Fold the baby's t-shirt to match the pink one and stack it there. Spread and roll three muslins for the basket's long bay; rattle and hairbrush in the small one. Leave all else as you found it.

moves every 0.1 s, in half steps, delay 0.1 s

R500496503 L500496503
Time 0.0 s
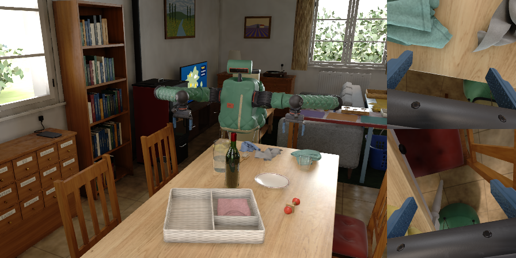C518 R487671770500600500410500543110e440629887 L669674754500600500410500543110e765638834

R501472507 L500474503
R503436511 L500442503
R506408514 L497420503
R507402516e517458492 L499414504
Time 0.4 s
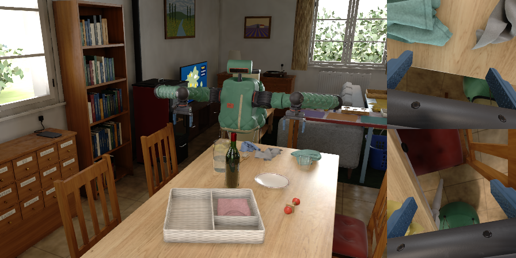C518 R487662771500600500410500543110e441627888 L670667753500600500410500543110e765637834

R508402514e518456493 L497414503
R506404514e521460487 L499414501
R504418521496506504500e513464499 L496424499496500501500
R497434534492518511500 L493434493487500504500
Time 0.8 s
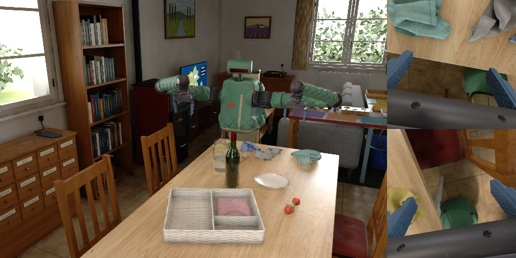C518 R489642773500600500410500544110e443617888 L669650753500600500410500543110e763632832

R493444544487526516500 L490440490482500507500
R491448545486528517500 L492444489480500508500
R490448544486528520500 L490444487482500510500e496484499
R493448544487526518500e501454527 L492446486482500510500
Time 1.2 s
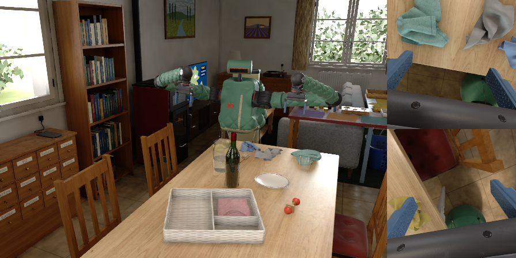C518 R488631782487599492420495560110e440609895 L668638751494599487410500543110e762630831

R493446544487526518500e507432535 L490444484479500510500
R491446545487526518500e508436534 L490444487480500508500
R491444545486528517500e513436535 L489442489480500508500
R490448547486528517500e517434537 L489444489480500508500
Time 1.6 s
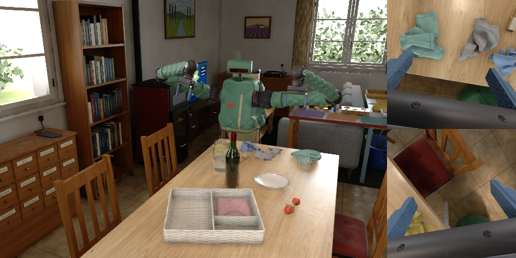C518 R486621790473595487433491573110e440596905 L666628747488596475410500543110e762627832

R491446545487528518500e524426538 L489442486480500508500
R493444547487526518500e528424537 L490440487482500510500
R493446547486526517500e531428537 L490444487482500510500
R491446548486528517500e535426538 L490444487480500508500
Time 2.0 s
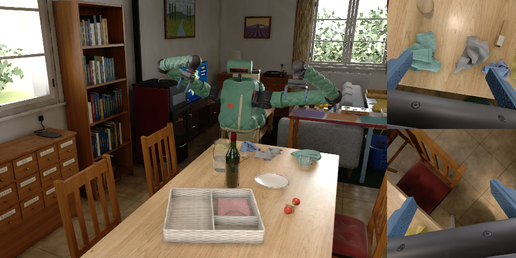C518 R484609800456588484452492588110e444580915 L664615744481590461410500543110e762626833

R491446548487528518500e541426535 L490442487480500508500
R491444548487528518500e545428537 L490440487480500508500
R493446547486526517500e538444530 L492442489480500508500
R494444548486526517500e547438533 L490442487479500510500
